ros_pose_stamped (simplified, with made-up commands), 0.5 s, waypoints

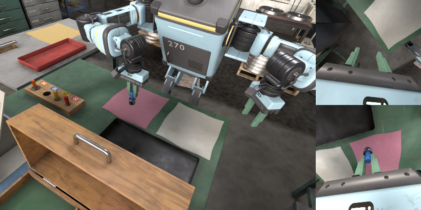R 480 -72 144, 0 0 -100, -1 -100 0, 15. L 398 378 197, 1 -1 -100, -79 -62 0, 50. Base. Camera 971 252 634, -68 -28 -68, -47 87 11
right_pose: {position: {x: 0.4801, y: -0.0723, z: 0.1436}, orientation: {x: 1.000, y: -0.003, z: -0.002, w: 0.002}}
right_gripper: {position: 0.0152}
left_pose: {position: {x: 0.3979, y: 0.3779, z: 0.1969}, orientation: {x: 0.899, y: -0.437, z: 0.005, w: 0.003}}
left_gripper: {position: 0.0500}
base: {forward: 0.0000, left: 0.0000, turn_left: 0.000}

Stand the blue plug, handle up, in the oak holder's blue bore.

right_pose: {position: {x: 0.5360, y: -0.2560, z: 0.1453}, orientation: {x: 1.000, y: -0.006, z: -0.002, w: 0.001}}
right_gripper: {position: 0.0000}
left_pose: {position: {x: 0.3979, y: 0.3778, z: 0.1973}, orientation: {x: 0.899, y: -0.437, z: 0.005, w: 0.002}}
